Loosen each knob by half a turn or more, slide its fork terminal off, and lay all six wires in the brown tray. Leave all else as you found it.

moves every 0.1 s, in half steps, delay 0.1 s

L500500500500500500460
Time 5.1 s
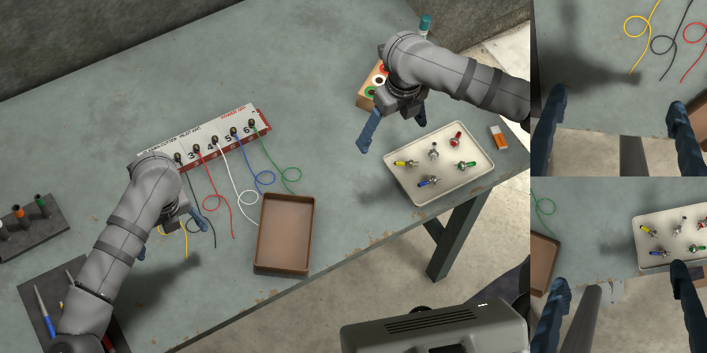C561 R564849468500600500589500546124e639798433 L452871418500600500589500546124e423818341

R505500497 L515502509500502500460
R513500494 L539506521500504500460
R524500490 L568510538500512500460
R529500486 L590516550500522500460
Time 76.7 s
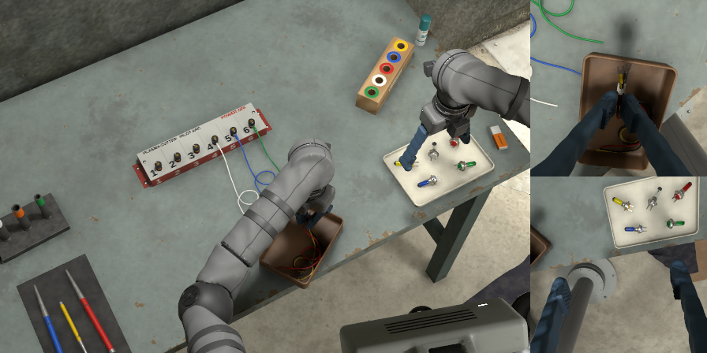C561 R586849458500600500589500546124e660798422 L522894440501600502586500449004e474842371

L497520502
hold
hold
hold
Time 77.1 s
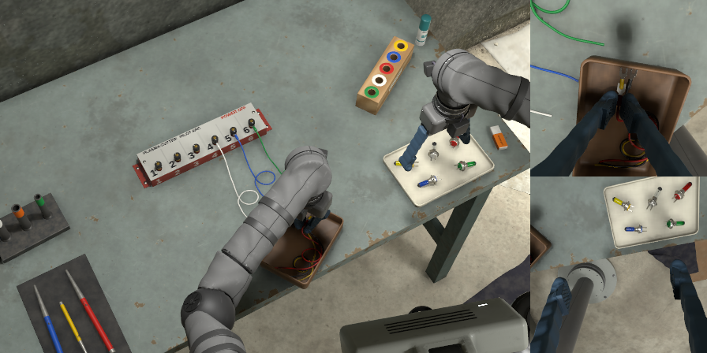C561 R586849458500600500589500546124e660798422 L522900440502600503587500450004e474845369

hold
hold
L500500500500500500527
hold
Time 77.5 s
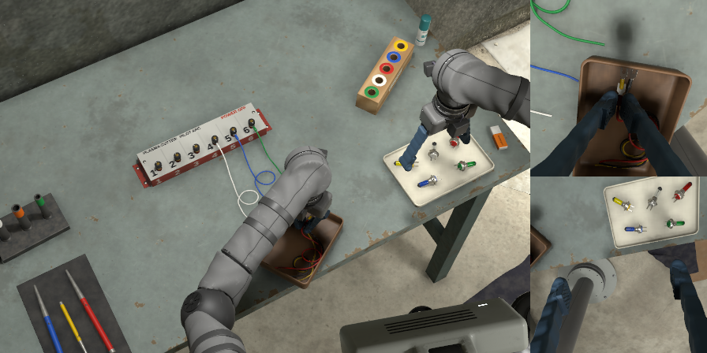C561 R586849458500600500589500546124e660798422 L522900440502600503587500450004e474845369

hold
hold
hold
hold
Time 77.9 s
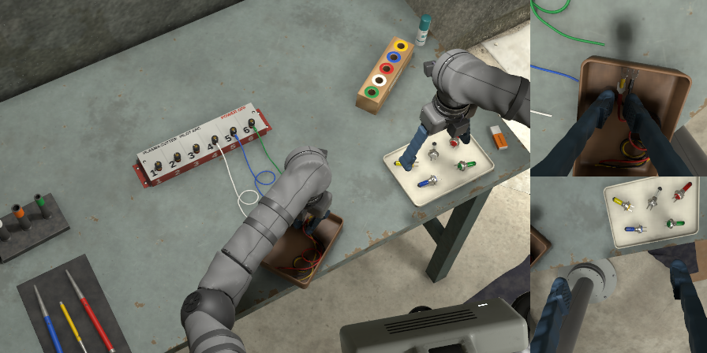C561 R586849458500600500589500546124e660798422 L522900440502600503587500450024e474845369

hold
hold
L500486500
L500464500e496490505
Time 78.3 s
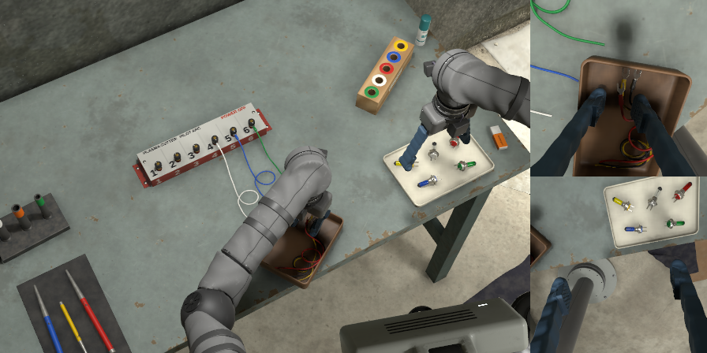C561 R586849458500600500589500546124e660798422 L522900440502600503587500450033e474845369

L500438500
L500416500
L500420500
L500446500
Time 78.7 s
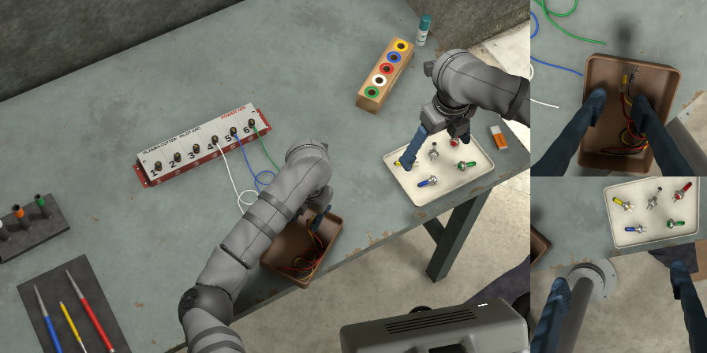C561 R586849458500600500589500546124e660798422 L522891440502600503587500450033e473841371

hold
hold
hold
hold
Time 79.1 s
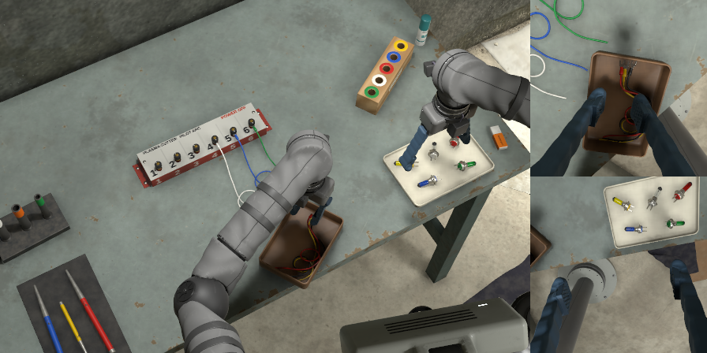C561 R586849458500600500589500546124e660798422 L522885440502600503587500450033e472837372

L484470489500500500540
L464442476500500500540
L436426458500500500540
L414432441500500500540e397464468
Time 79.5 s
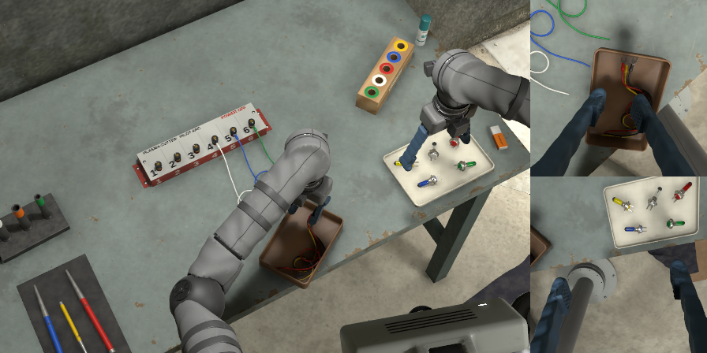C561 R586849458500600500589500546124e660798422 L519881439502600503587500450033e468835372

L400444430500500500540e388470452
L391454424497500499540e385472440
L389464421497500499540e387474432
L386468420497500499540e391474424
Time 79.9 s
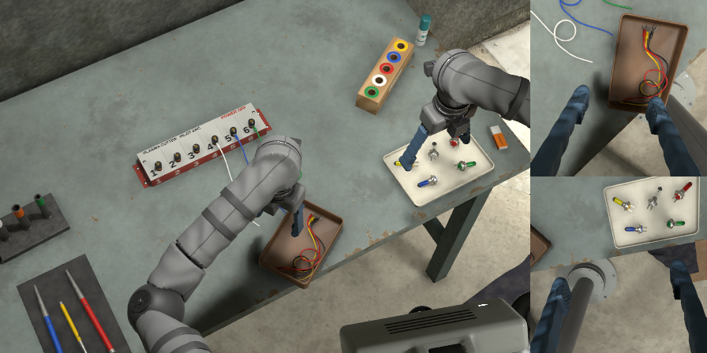C561 R586849458500600500589500546124e660798422 L504870428502600505587501450073e450829365

L385472418497500499540e399478417
L384476419496500500519e404480411
L384480419e413482406
L383482418e419484400
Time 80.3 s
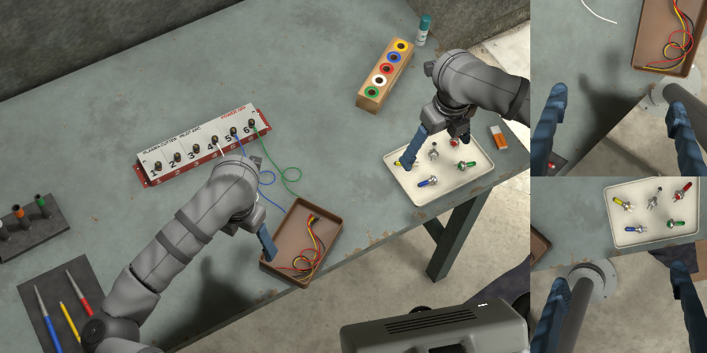C561 R586849458500600500589500546124e660798422 L486865415502600504587500450124e433826351

L383484418e424486394
L384484419498500501500e431486390
L386486420e440486389
L390488422e450488390
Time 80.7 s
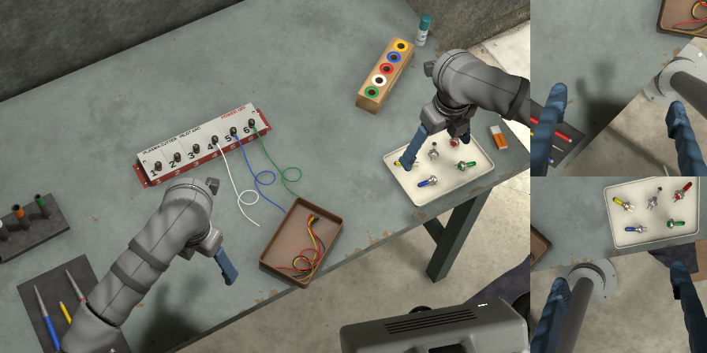C561 R586849458500600500589500546124e660798422 L466862401502600504587500450124e420824334

L403490431
L420492444
L450496465
L475498483
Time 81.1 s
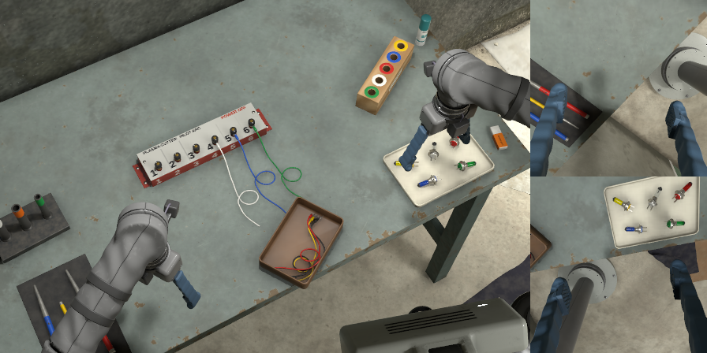C561 R586849458500600500589500546124e660798422 L450860389502600504587500450124e413822316

hold
hold
hold
hold
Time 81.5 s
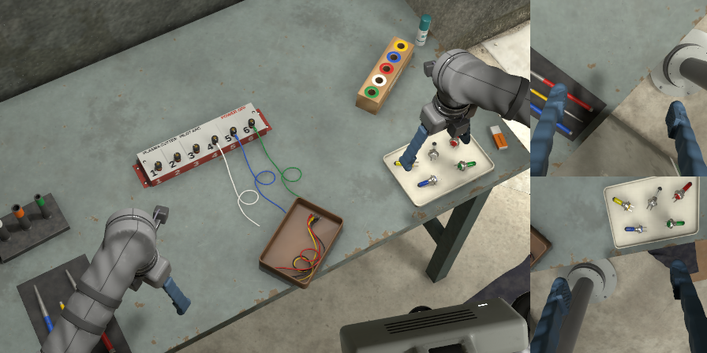C561 R586849458500600500589500546124e660798422 L446860387502600503587500450124e412822313

R472508512504504500460
R445516525507506500460
R411526539513510501460
R391530549515514502500
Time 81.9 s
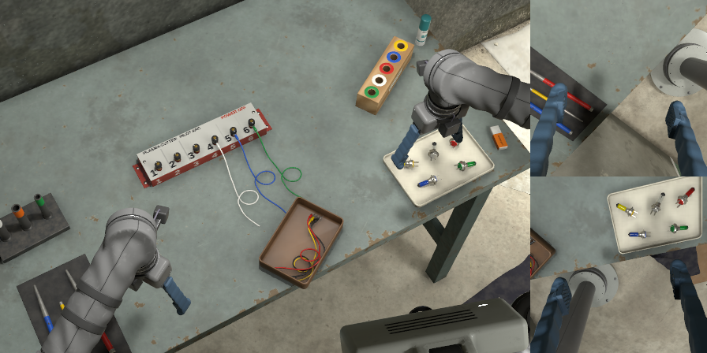C561 R580851460500600502590499544124e657799424 L446860387501600503587500450124e412822313

R379534555518516503460
R373536558521516503460
R372538559521516503460
R372538559521516503460
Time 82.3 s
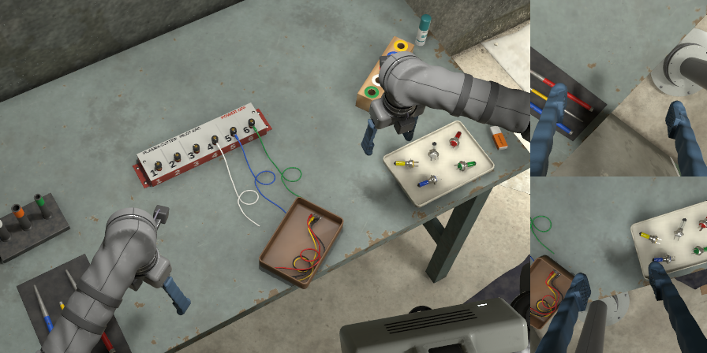C561 R561856469500599512594496535063e641801432 L447860387501600503587500450124e412822313

R370540560522516505484
R370540560522516505500
R370540560520514506500
R373540561520514506500
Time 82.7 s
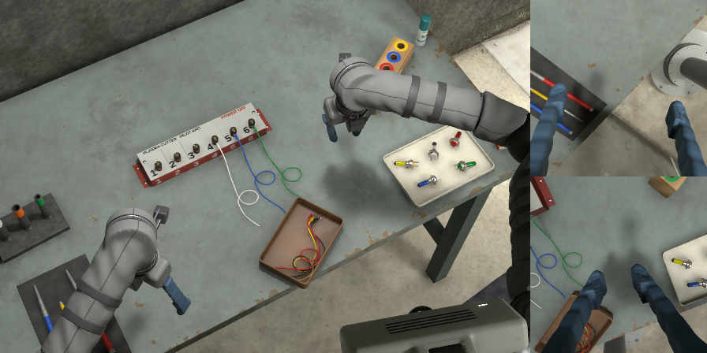C561 R539863479500597523597494525033e621805438 L447860387501600503587500450124e412822313

R373542561521514508500
R374544562523516507500
R375546564523516507500
R378548565521514508500
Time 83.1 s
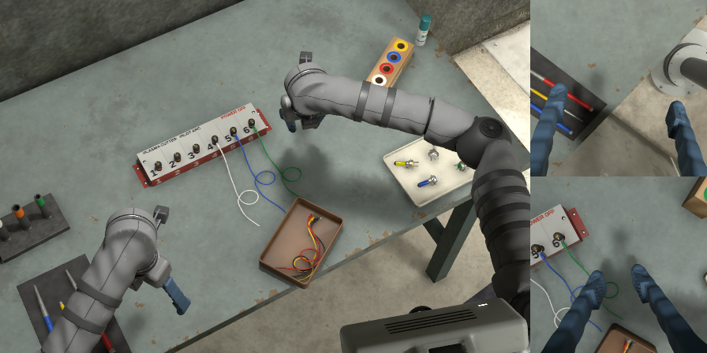C561 R518870489500595533599495516033e599809439 L447860387501600503587500450124e412822313

R385552565522514510500
R394552564522514510500
R413550557521512508500
R435544547519510507500
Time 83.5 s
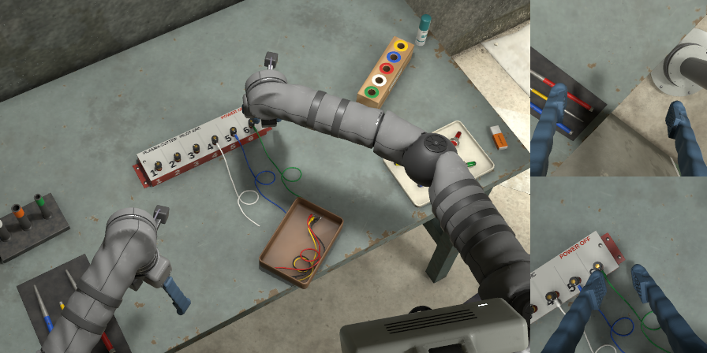C561 R499878499499591542600498507033e575814433 L447860387501600503587500450124e412822313

R464530532
R484516519
hold
hold
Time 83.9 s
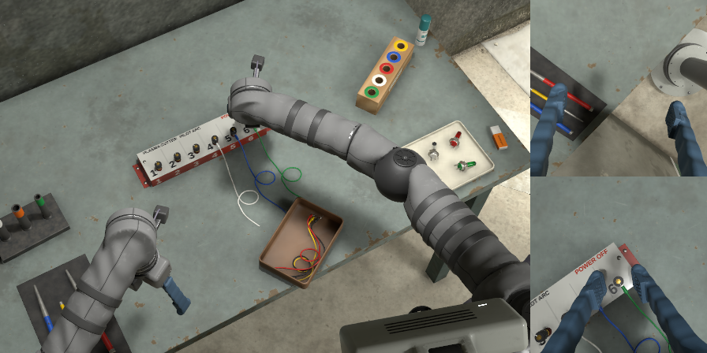C561 R492883504499588548600500504033e562817426 L446860387501600503587500450124e412822313

hold
hold
R498512504
R496524505
